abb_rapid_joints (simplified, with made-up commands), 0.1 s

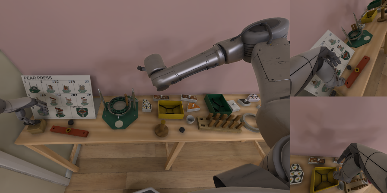R joints 81 57 -99 120 54 -96 135, 616 -264 1097, -4 -10 -99, 63 -77 5, 18, tips 15 27 134, 17 75 135, 7 47 80, -11 43 71. L joints 53 84 -73 108 94 -31 -13, 606 401 1057, 0 0 -100, -72 70 0, 48, tips 13 -18 134, 24 -83 136, 6 -83 135, -11 -84 131. Torso joints 902. Base. Head -15 48. Camera 133 -19 1598, 64 -17 -75, -26 -97 0
T_ROB_R: MoveAbsJ [81.5,56.9,-99.0,120.1,53.9,-95.6,135.0], v10, fine, tool0;
T_ROB_R: g_MoveTo 17.7;
T_ROB_R: Set_thumb [14.7,26.9,133.8];
T_ROB_R: Set_index [16.5,74.9,135.4];
T_ROB_R: Set_middle [7.0,46.8,80.0];
T_ROB_R: Set_ring [-10.6,43.5,71.0];
T_ROB_L: MoveAbsJ [53.0,83.6,-72.7,107.6,93.8,-30.9,-13.3], v10, fine, tool0;
T_ROB_L: g_MoveTo 48.3;
T_ROB_L: Set_thumb [13.3,-18.4,134.0];
T_ROB_L: Set_index [24.5,-82.8,135.7];
T_ROB_L: Set_middle [6.3,-83.1,135.0];
T_ROB_L: Set_ring [-11.2,-83.8,131.3];
Set_torso [901.7];
Set_base [0.0,0.0,0.0];
Set_head [-15.1,48.1];

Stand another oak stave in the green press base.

T_ROB_R: MoveAbsJ [78.3,66.6,-102.8,127.1,43.7,-89.1,131.1], v400, fine, tool0;
T_ROB_R: Set_thumb [14.8,26.5,133.8];
T_ROB_R: Set_index [16.2,75.0,135.4];
T_ROB_R: Set_middle [6.2,46.8,79.7];
T_ROB_R: Set_ring [-10.6,43.3,71.1];
T_ROB_L: MoveAbsJ [53.1,83.7,-72.7,107.7,93.8,-31.0,-13.2], v10, fine, tool0;
T_ROB_L: g_MoveTo 48.4;
T_ROB_L: Set_thumb [13.4,-18.0,133.6];
T_ROB_L: Set_index [24.4,-82.7,135.8];
T_ROB_L: Set_middle [6.3,-83.3,135.0];
T_ROB_L: Set_ring [-11.3,-84.4,131.3];
Set_base [-0.2,-0.1,0.0];
Set_head [-14.9,48.0];
